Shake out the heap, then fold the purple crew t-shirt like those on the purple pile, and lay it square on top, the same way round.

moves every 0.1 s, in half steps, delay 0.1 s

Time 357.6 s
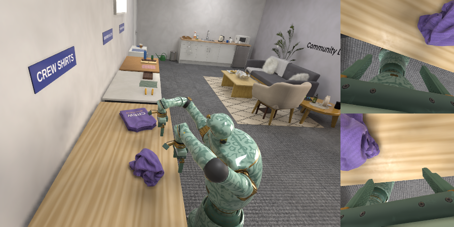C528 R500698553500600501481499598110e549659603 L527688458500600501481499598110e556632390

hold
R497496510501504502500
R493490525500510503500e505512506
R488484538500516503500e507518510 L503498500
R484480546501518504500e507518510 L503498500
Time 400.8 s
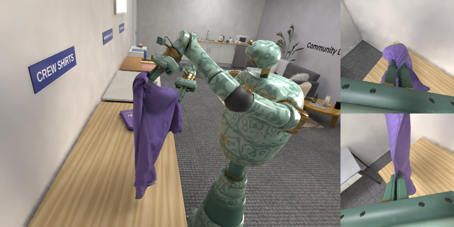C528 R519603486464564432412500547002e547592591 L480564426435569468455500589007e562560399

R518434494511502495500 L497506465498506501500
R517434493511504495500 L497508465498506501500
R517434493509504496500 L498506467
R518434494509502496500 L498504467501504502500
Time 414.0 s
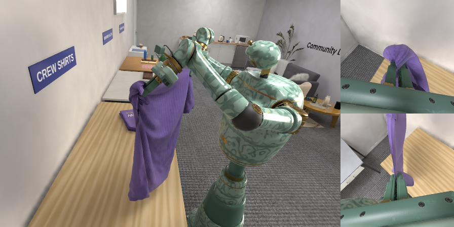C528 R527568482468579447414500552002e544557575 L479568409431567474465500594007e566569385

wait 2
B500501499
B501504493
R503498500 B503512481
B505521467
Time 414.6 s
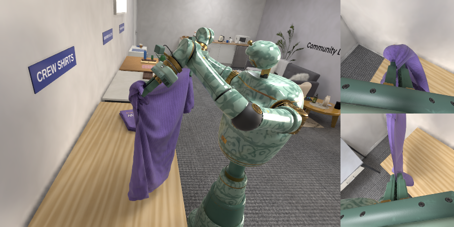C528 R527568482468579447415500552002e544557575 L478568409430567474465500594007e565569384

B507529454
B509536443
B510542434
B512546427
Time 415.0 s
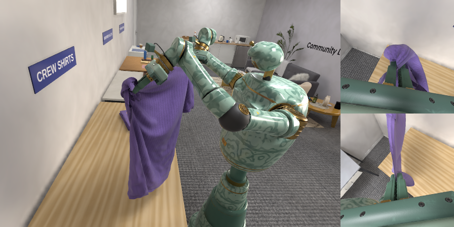C528 R527568483462579452422500562002e556557573 L469568417428567483477500597007e552569381

B513547424
B513548424
B512547426
B511543431
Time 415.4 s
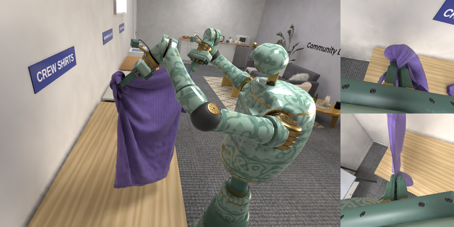C528 R526568484452579461437500578002e574557565 L456568432426567500499500600007e529569379

B510539437
B509533447
B506526459
B504518472
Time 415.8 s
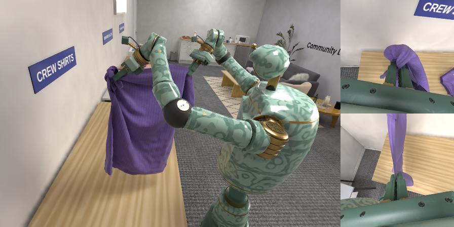C528 R526568485446579471453500588002e589557556 L447568447427567514518499598007e509569382

B502509486
hold
hold
hold
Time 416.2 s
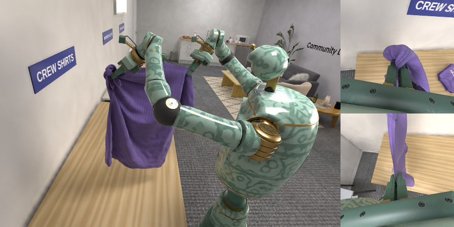C528 R526568485444579474458500591002e592557553 L445568452428567517523499597007e504569383

hold
hold
hold
L503498500
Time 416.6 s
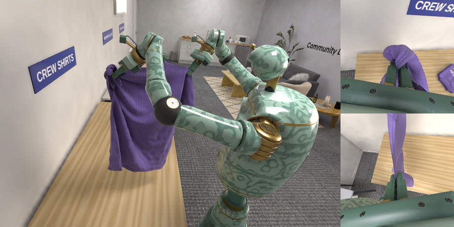C528 R526568485444579474458500591002e592557553 L445568452428567517523500597007e504569383

hold
hold
hold
hold
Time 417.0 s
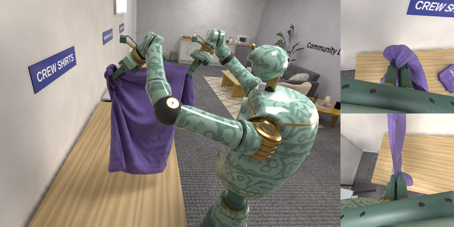C528 R526568486444579474458500591002e592557553 L446568452428567517523500597007e504569383

hold
hold
hold
hold
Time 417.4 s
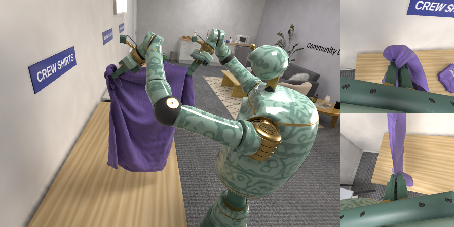C528 R526568485444579474458500591002e592557553 L446568452428567517523500597007e504569383

hold
hold
hold
hold
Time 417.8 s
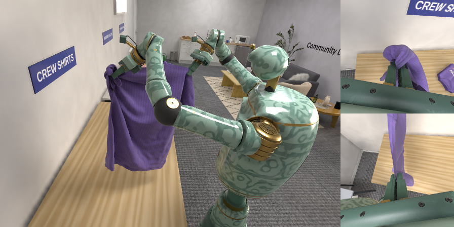C528 R526568485444579474458500591002e592557553 L446568452428567517523500597007e504569383

hold
hold
hold
hold
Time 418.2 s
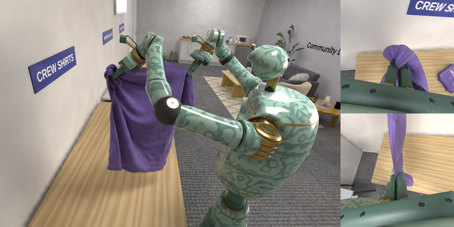C528 R526568485444579474458500591002e592557553 L446568452428567517523500597007e504569383

hold
hold
hold
hold
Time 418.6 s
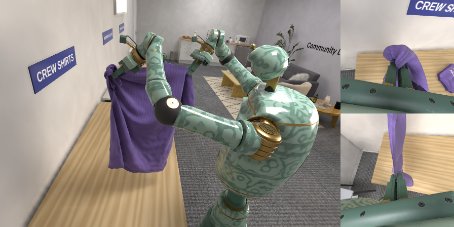C528 R526568485444579474458500591002e592557553 L446568452428567517523500597007e504569383

hold
hold
hold
hold
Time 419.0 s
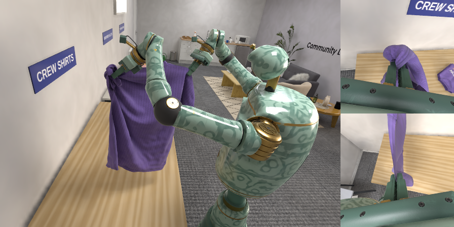C528 R526568485444579474458500591002e592557553 L446568452428567517523500597007e504569383

hold
hold
hold
hold
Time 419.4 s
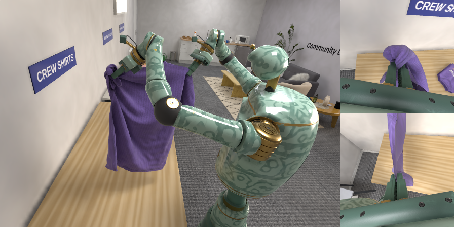C528 R526568485444579474458500591002e592557553 L446568452428567517523500597007e504569383

hold
hold
hold
hold
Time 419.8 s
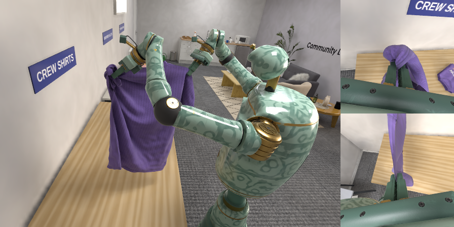C528 R526568485444579474458500591002e592557553 L446568452428567517523500597007e504569383

hold
hold
R491492501498494501500 L505516496500512500500
R478486504498488504500 L513532493500522500500
R472484503498484504500 L513540491500528500500
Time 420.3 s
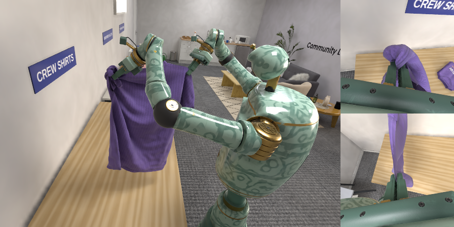C528 R525567486445578472455500589002e592557553 L446570452429567521528500596006e504570382

R472484503498484504500 L513542491500528500500
R474484504498484504500 L515542494500528500500
R475484506498486504500 L518540494500528500500
R475484506498486504500 L517540493500528500500
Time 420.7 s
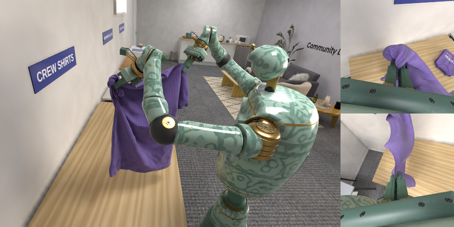C528 R519564487447577464445500583002e588560552 L449579450434567535546500589006e502579372

R474486504500484503500 L516540491499530498500
R474484504500484503500 L516540491499530498500
R474484504497486502500 L516540491502528499500
R475484506497486502500 L517540493502528499500
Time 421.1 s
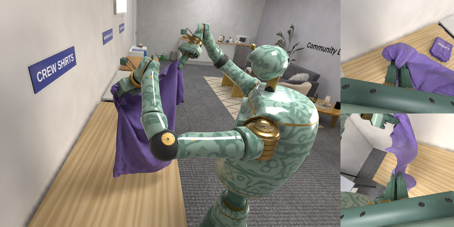C528 R513561488450576458436500577002e584562550 L452587448443567547564500577006e503587364

R476484505498484504500 L520542493500528500500
R475484503498484504500 L522544499500528500500
R475488503498482504500 L526548506502528499500
R475488503497482502500 L529550509502530499500
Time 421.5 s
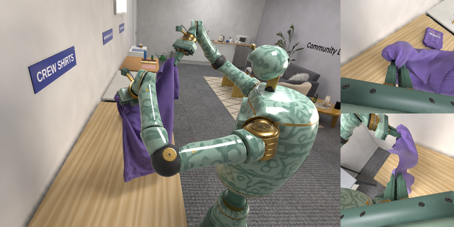C528 R507558489454574451427500568002e580563547 L456596447453567558578500562006e505594357

R476488505497482502500 L529550509501530502500
R476488505497482502500 L529550509503528500500
R477488502498482504500 L530550508503528500500
R477488502498482504500 L530550508503530500500
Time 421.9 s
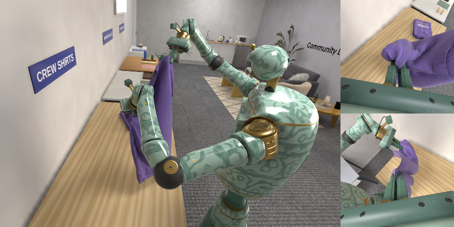C528 R502556490461573443418501558002e575563543 L462607449466565568589500545006e508602353

R475488503498482501500 L530550508500530500500
R475488506498482501500 L529552509500528500500
R476486505498482504500 L527548507503528500526
L518530504503518500500
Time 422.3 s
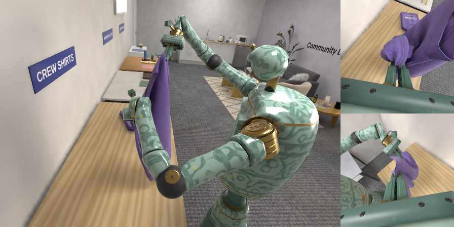C528 R497554491468571438411500546002e570561536 L468618451481565574597500526006e510609351

R497496500498496501500
R503498500
L503498500500500500533
hold
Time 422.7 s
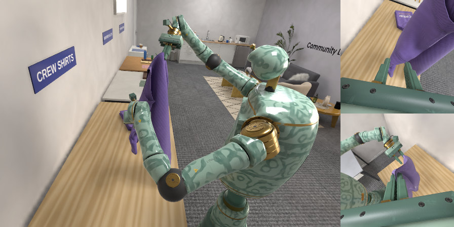C528 R495554491470571436409500542002e568560533 L469621451484564575598500520047e511611351

hold
L502498499
L502500496
L504510478500506500500
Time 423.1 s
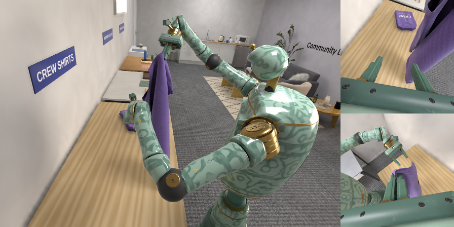C528 R495554491470571436410500543002e568560533 L469621451484564575598500520065e511611351

L506522457503512500504
L505530445504514499500
L506530444504514499500
L507530445504514499500
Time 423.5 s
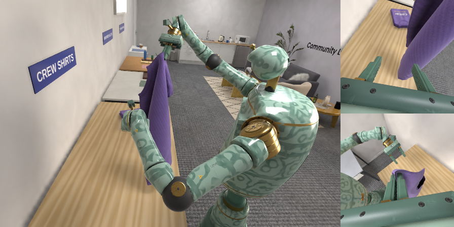C528 R495554491470571436410500543002e568560533 L470626442490562577599500512069e515613345

L506530447504514499504
L506530447504512499500
L505528445503512500500
L506528444503514500500
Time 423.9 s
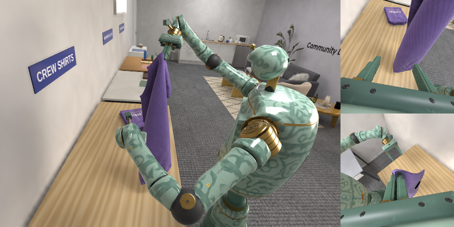C528 R495554492470571436410500543002e568560533 L471632431498560580600500503073e521615336

L506530444504514499503
L506530447504514499500
L505526449504512499500
L504516468503508500500
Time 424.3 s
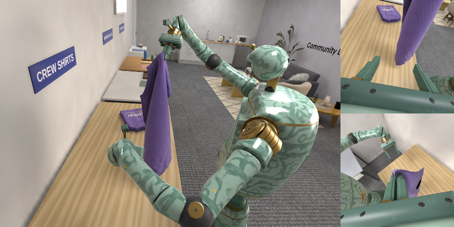C528 R495554491470571436410500543002e568560533 L472639419506558581600500493076e525615331

hold
hold
hold
hold
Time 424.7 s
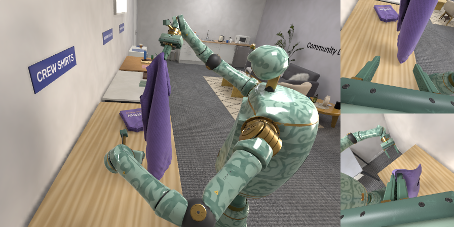C528 R495554492470571436410500543002e568560533 L472640416508557582600500491076e527616329

hold
hold
hold
hold
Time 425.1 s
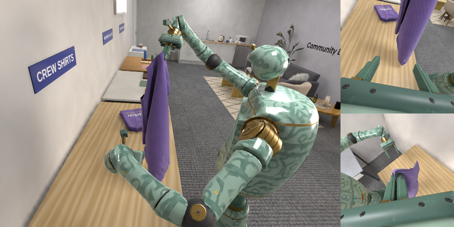C528 R495554491470571436410500543002e568560533 L472640416508557582600500491076e527616329

hold
hold
hold
hold
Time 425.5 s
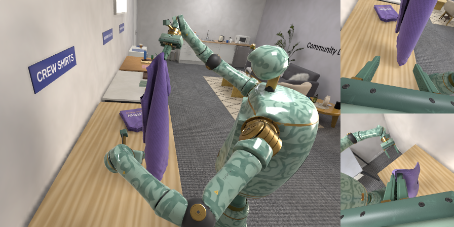C528 R495554491470571436410500543002e568560533 L472640416508557582600500491076e527616329

hold
hold
hold
hold
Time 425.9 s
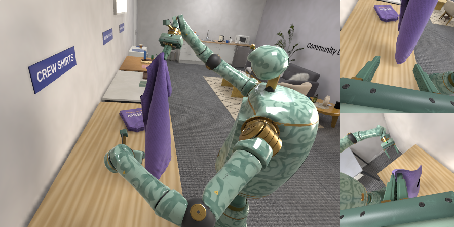C528 R495554491470571436410500543002e568560533 L472640416508557582600500491076e527616329

hold
hold
hold
hold
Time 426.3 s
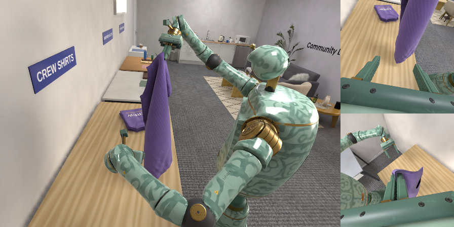C528 R495554491470571436410500543002e568560533 L472640416508557582600500491076e527616329

hold
hold
hold
hold
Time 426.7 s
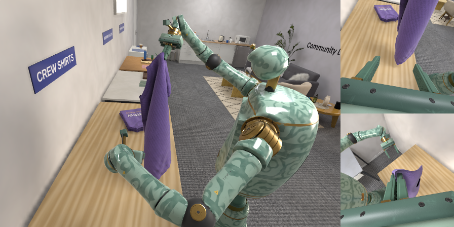C528 R495554491470571436410500543002e568560533 L472640416508557582600500491076e527616329

hold
hold
hold
hold
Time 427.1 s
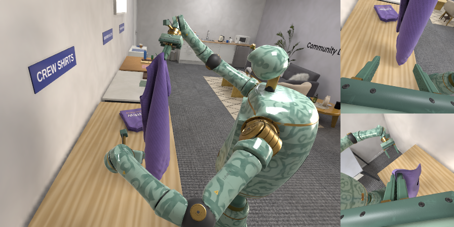C528 R495554491470571436410500543002e568560533 L472640416508557582600500491076e527616329

hold
hold
hold
hold
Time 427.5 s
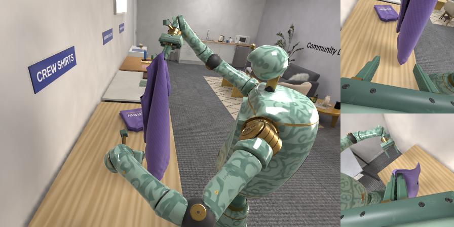C528 R495554491470571436410500543002e568560533 L472640416508557582600500491076e527616329

hold
hold
hold
hold
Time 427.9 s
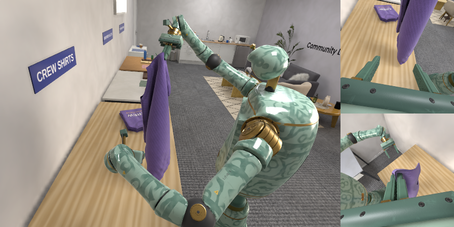C528 R495554491470571436410500543002e568560533 L472640416508557582600500491076e527616329

hold
hold
hold
hold
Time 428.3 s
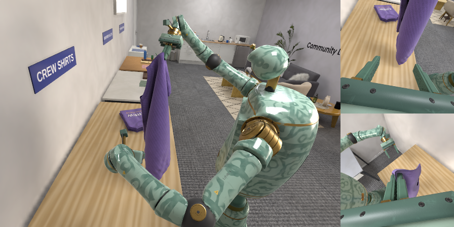C528 R495554491470571436410500543002e568560533 L472640416508557582600500491076e527616329

hold
hold
hold
hold
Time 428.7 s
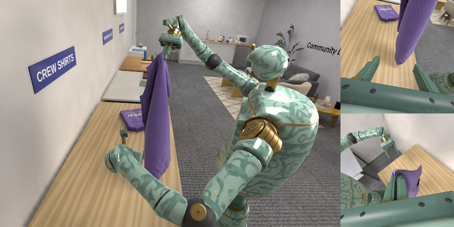C528 R495554491470571436410500543002e568560533 L472640416508557582600500491076e527616329

hold
hold
hold
hold
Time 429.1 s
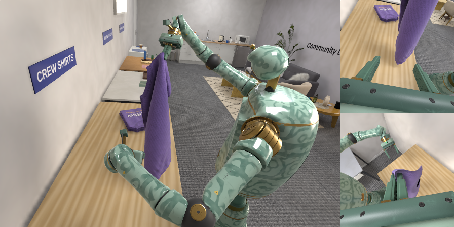C528 R495554491470571436410500543002e568560533 L472640416508557582600500491076e527616329

hold
hold
hold
hold
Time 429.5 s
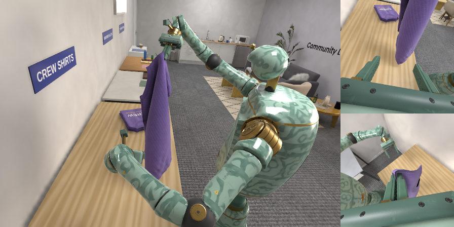C528 R495554491470571436410500543002e568560533 L472640416508557582600500491076e527616329

hold
hold
hold
hold
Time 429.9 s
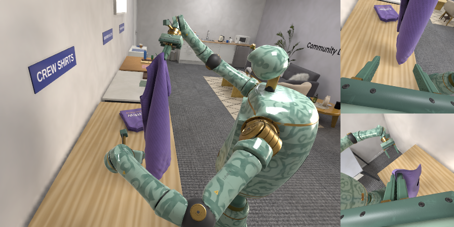C528 R495554491470571436410500543002e568560533 L472640416508557582600500491076e527616329

hold
hold
hold
hold
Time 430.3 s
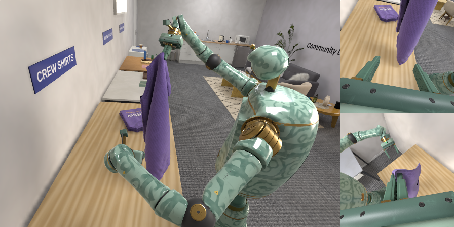C528 R495554491470571436410500543002e568560533 L472640416508557582600500491076e527616329

hold
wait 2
L500496520502504499497
L496494540504508499493
L494490556507512500500
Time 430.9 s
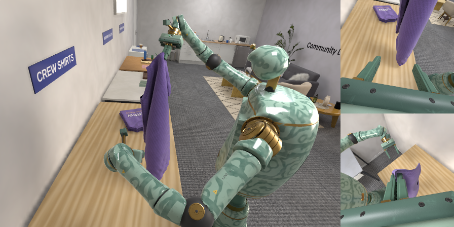C528 R496554491470571436410500543002e568560533 L472640419510556582599499489069e526616331

L494488566509514499495
L492486575508516497500
L491484580509516499494
L492482585510518497500
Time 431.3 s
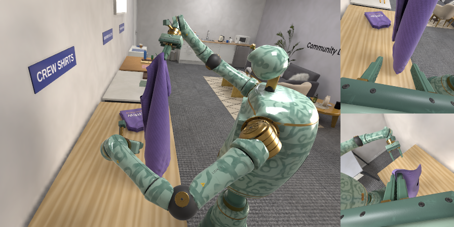C528 R495554491470571436410500543002e568560533 L470638433520551584598499478058e519620343

L490484586510518497495
L490484586510518497500
L490484581509516499496
L492484575509514499500
